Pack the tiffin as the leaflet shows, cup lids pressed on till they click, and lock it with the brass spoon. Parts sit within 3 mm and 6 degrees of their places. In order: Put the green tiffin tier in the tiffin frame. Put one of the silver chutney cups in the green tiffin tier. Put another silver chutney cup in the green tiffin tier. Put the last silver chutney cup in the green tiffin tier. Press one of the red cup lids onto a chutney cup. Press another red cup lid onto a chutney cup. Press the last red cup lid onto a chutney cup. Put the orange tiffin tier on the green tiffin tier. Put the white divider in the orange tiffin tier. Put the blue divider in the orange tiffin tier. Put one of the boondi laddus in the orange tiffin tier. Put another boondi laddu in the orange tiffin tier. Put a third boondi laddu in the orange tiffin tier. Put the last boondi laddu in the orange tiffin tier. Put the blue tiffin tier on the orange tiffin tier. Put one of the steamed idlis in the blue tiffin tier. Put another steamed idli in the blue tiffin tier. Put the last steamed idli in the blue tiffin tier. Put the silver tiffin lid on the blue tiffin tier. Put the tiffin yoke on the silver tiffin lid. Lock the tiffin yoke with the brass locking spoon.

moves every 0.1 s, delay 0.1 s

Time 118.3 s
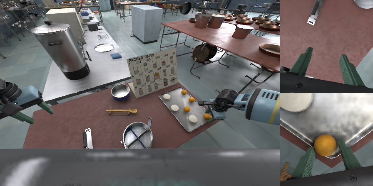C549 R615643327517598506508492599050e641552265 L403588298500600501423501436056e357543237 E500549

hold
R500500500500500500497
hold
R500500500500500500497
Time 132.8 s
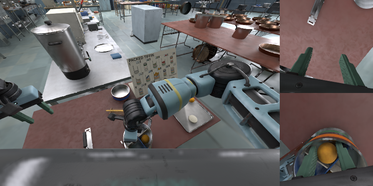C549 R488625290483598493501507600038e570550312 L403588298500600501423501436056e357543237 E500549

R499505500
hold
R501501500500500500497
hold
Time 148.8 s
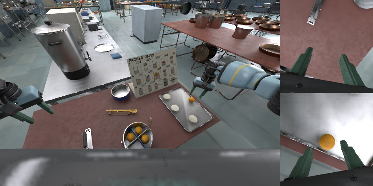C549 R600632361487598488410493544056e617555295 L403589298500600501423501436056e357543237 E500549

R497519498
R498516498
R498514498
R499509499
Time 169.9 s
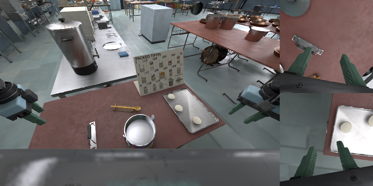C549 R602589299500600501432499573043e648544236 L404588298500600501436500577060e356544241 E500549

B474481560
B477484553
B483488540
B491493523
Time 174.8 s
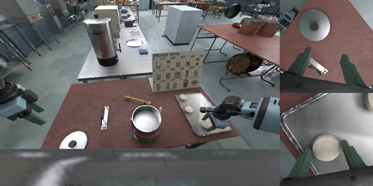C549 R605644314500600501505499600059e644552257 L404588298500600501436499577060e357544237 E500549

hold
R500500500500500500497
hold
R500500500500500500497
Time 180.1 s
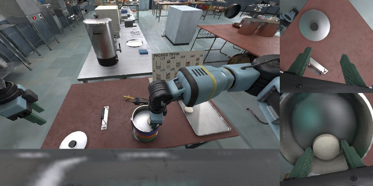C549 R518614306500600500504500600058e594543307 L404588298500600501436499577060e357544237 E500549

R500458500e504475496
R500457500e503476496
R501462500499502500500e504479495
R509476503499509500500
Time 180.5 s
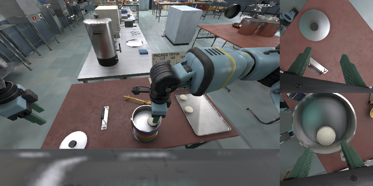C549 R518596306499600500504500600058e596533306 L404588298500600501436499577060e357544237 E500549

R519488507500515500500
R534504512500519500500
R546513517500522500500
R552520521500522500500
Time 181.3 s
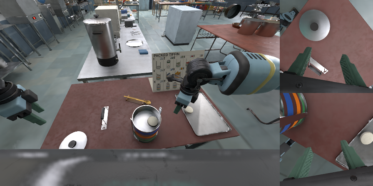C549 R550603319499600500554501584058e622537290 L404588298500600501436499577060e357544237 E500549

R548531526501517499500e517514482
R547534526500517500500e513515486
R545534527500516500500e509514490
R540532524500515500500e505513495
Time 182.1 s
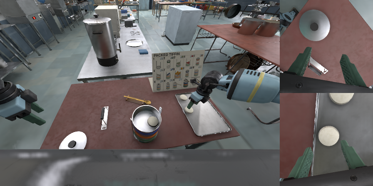C549 R587629340500600500588500548058e631548281 L403588298500600501436499577060e357544237 E500549

hold
hold
hold
R499507500500500500516
R499516500
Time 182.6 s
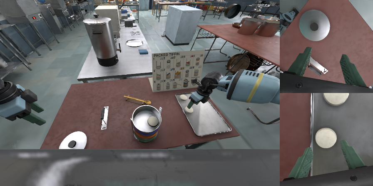C549 R588630341500600501589500546058e631549281 L404588298500600501436499577060e357544237 E500549

R499524500
R499526500
R500522500
R500516500
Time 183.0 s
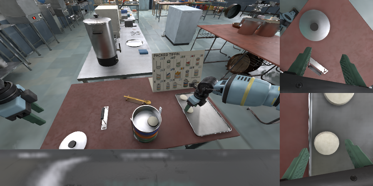C549 R588639341500600501589500546074e629553283 L404588298500600501436499577060e357544237 E500549

R500508500
R500502500
hold
hold
R500500500500500500497
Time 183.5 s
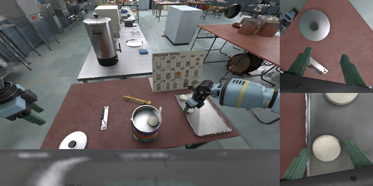C549 R588644341500600501589500546074e628555283 L404588298500600501436499577060e357544237 E500549

hold
R500500500500500500497
hold
R500500500500500500497
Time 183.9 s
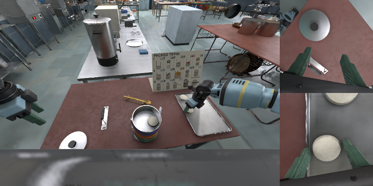C549 R588644341500600501589500546068e628555283 L404588298500600501436499577060e357544237 E500549

hold
R500500500500500500497
hold
R500500500500500500497
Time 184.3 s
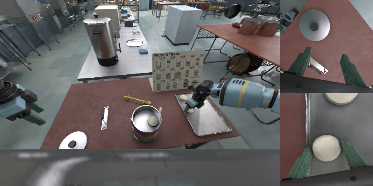C549 R588644341500600501589500546062e628555283 L404588298500600501436499577060e357544237 E500549

hold
R500500500500500500497
hold
R500500500500500500497
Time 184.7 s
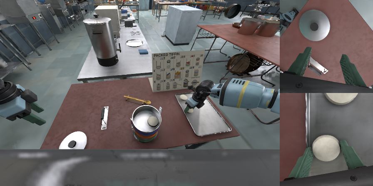C549 R588644341500600501589500546056e628555283 L404588298500600501436499577060e357544237 E500549

hold
R500499500
R500493500500500500497
R500484500
R495474501
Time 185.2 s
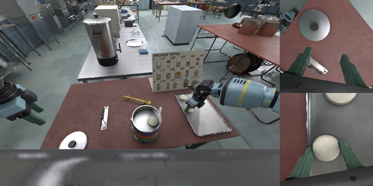C549 R588641341500600501589500546054e629554283 L404588298500600501436499577060e357544237 E500549

R487467501e499484502
R474464502
R461463503
R453465501
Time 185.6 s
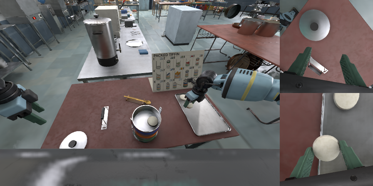C549 R579627342500600501589500546054e628549284 L403588298500600501436499577060e357544237 E500549

R450465499
R448468496499501500500e476484522
R446470493e473483522
R446472490500501500500
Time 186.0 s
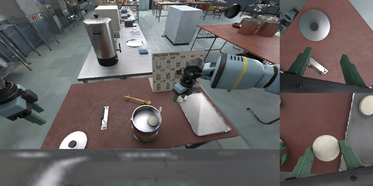C549 R557612340500600500589500545054e619542293 L404588298500600501436499577060e357544237 E500549

R445474487
R445478483500501500500
R446481479500502500500
R447485475500502501500e465488515
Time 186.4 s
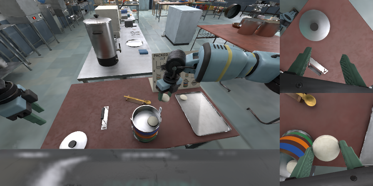C549 R533601334500600501590500544054e605537302 L404588298500600501436499577060e357544237 E500549

R449489472500502501500
R455494470499502500500
R464498471499502500500
R476500478500502500500
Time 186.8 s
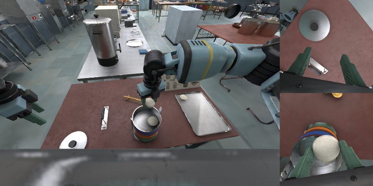C549 R512598321500600500591500541054e589533308 L404588298500600501436499577060e357544237 E500549

R486501485
R494501493500501501500
R498501498
hold
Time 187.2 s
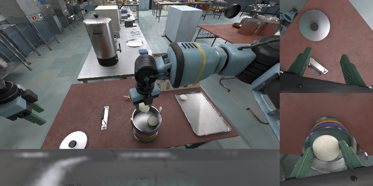C549 R506598315499600500592501539054e583533310 L404588298500600501436499577060e357544237 E500549

hold
R500506500
R500513500
R500517500
R501519500
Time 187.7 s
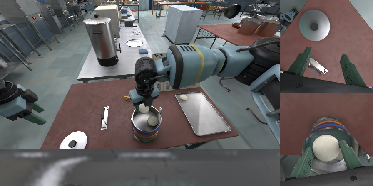C549 R506601315499600500592501539054e583534310 L404588298500600501436499577060e357544237 E500549

R501520500
R500520500
R500519500
R500516500
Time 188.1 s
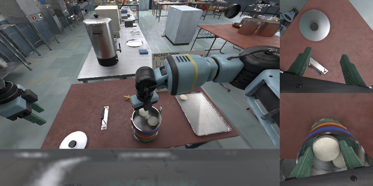C549 R506609315499600500592501539054e583539311 L404588298500600501436499577060e357544237 E500549

R500513500e497503501
R500509500
R500504501
hold
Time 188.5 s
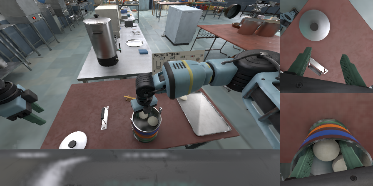C549 R506615315499600500592501539054e582541311 L404588298500600501436499577060e357544237 E500549

R500501500
hold
R500501500500500500505
hold
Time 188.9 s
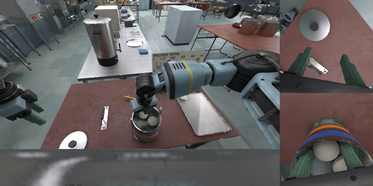C549 R506615315499600500592501539054e582542311 L404588298500600501436499577060e357544237 E500549

hold
hold
R500498499
R500491500
R500482500
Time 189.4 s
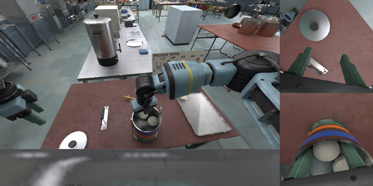C549 R506615315499600500592501539059e582542311 L404588298500600501436499577060e357544237 E500549

R500473500
R501468501500498500500
R507474507500491500500
R516485515500482499500
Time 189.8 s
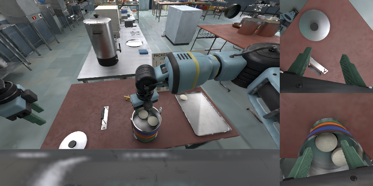C549 R506606315499600500592501539059e583536310 L404588298500600501436499577060e357544237 E500549

R528494526499474499500
R540500535499468500500
R548507538500466500500
R551511539500466500500
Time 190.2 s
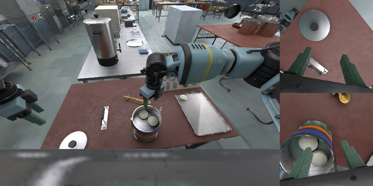C549 R518601326499600500571501570059e593536307 L404588298500600501436499577060e357544237 E500549

R551514538500466500500e528508488
R551517536501467500500
R552519534501468500500
R553522532500468499500
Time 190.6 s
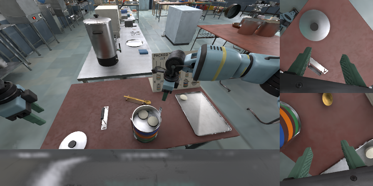C549 R538606341499600500534501594059e606540302 L404588298500600501436499577060e357544237 E500549

R552524531500467499500
R551525530501467500500
R551526529501467500500
R551527526500467500500
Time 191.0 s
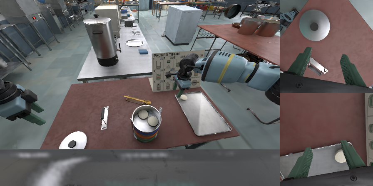C549 R564617357499600500479500598059e612547298 L404588298500600501436499577060e357544237 E500549

R545526522500468500500
R536522517501470500500
R522514511501477499500
R510507505501485499500
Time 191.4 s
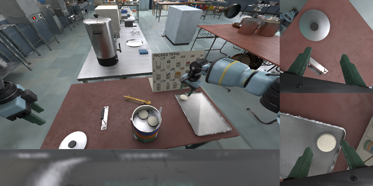C549 R584628367499600500437499577059e612553298 L403588298500600501436499577060e357544237 E500549

hold
R501500501500498500500
R500500501
hold
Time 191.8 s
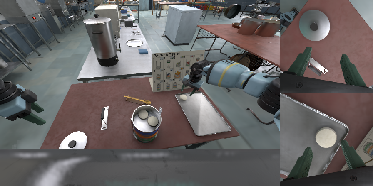C549 R587630368500600501426499568059e612555298 L404588298500600501436499577060e357544237 E500549

hold
hold
R500507499500500500516
R500516499
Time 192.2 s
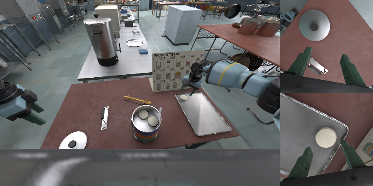C549 R586630368500600501426499568059e612555298 L404588298500600501436499577060e357544237 E500549

R499524499e494508502
R499526499
R500522500
R500517500
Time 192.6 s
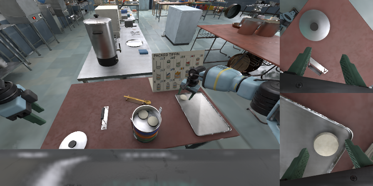C549 R586641368500600500426500568075e610558299 L404588298500600501436499577060e357544237 E500549

R500508500
hold
hold
hold
R500500500500500500497
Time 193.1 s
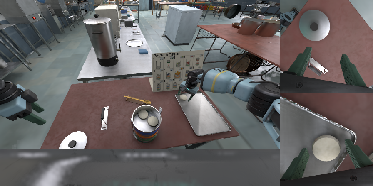C549 R586644368500600500426499568075e608561299 L404588298500600501436499577060e357544237 E500549

hold
R500500500500500500497
hold
R500500500500500500497
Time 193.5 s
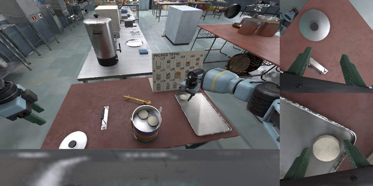C549 R586644368500600500426499568069e608561299 L404588298500600501436499577060e357544237 E500549

hold
R500500500500500500497
hold
R500500500500500500497
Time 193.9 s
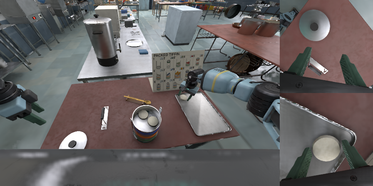C549 R586644368500600500426499568063e608561299 L404588298500600501436499577060e357544237 E500549

hold
R500500500500500500497
hold
R500500500500500500497
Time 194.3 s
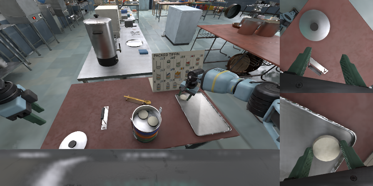C549 R586644368500600500426499568057e608561299 L404588298500600501436499577060e357544237 E500549

hold
R500500500500500500497
hold
R500496500
R500489500500500500497
R498480499
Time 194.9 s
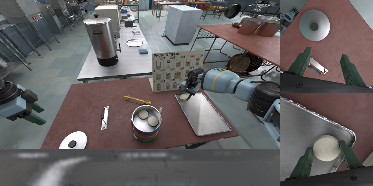C549 R586643368500600500426500568053e609561299 L404588298500600501436499577060e357544237 E500549

R493472498
R483466495
R471463491
R462462487
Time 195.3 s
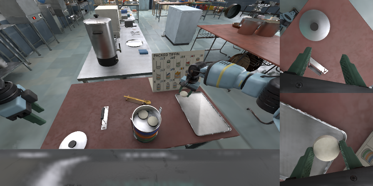C549 R582632367500600501426499568053e611554298 L403588298500600501436499577060e357544237 E500549

R458462484
R456463481
R455465478
R454468476e490480506
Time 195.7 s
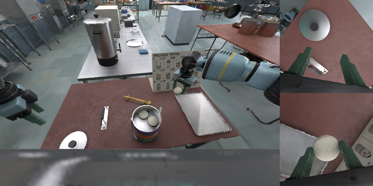C549 R562613359500600501426499568053e611546299 L404588298500600501436499577060e357544237 E500549

R454470474
R455472471
R455475468
R455478466
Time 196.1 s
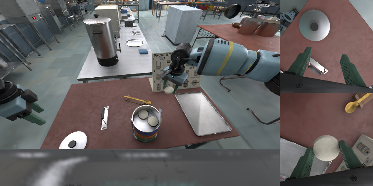C549 R542600346500600501426499568053e606538301 L404588298500600501436499577060e357544237 E500549

R456483463
R457487460
R458491457e477489508
R461496454e475490508
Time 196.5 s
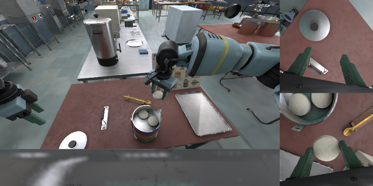C549 R523593329500600500426499568053e598534305 L404588298500600501436499577060e357544237 E500549

R464502452e474495508
R469507454e475499507
R476510459
R483511467
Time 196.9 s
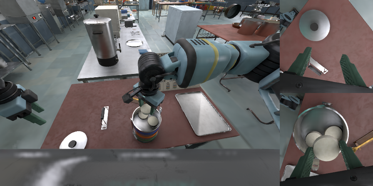C549 R508594309500600501426499568053e587531309 L404588298500600501436499577060e357544237 E500549

R490510477
R495506488
R499502495
R500500499
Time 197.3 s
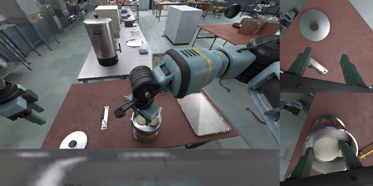C549 R504598300499600500426500568053e581532310 L404588298500600501436499577060e357544237 E500549

hold
hold
R500506500
R500513500
R500517500
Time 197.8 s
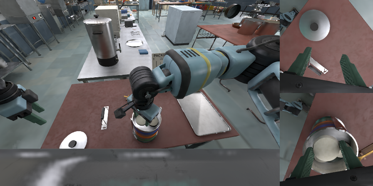C549 R504598300499600500426499568053e580533310 L404588298500600501436499577060e357544237 E500549

R500519500
R500520500
R500520500
R500518500
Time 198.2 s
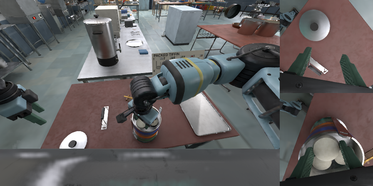C549 R504607300499600500426500568053e580538311 L404588298500600501436499577060e357544237 E500549

R500516500
R500513500
R500509500
R500505500
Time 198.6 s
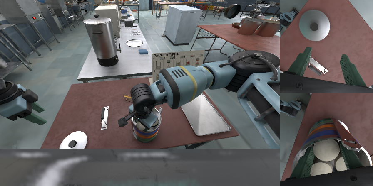C549 R504615300499600500426500568053e579542311 L404588298500600501436499577060e357544237 E500549

Re499497500
hold
hold
R500501500500500500505
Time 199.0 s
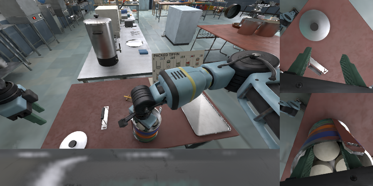C549 R504616300499600500426500568053e579542312 L404588298500600501436499577060e357544237 E500549

hold
R500499500
R500492500
R500483500
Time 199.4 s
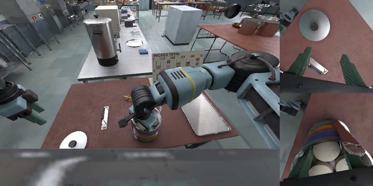C549 R504616300499600500426500568058e579542311 L404588298500600501436499577060e357544237 E500549

R500473500
R502467500
R511470500
R523476501
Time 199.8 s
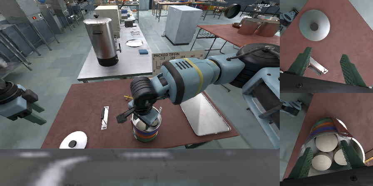C549 R504605300499600500426499568058e580536311 L404588298500600501436499577060e357544237 E500549

R538481503
R550483505
R557485505e559491473
R559487506
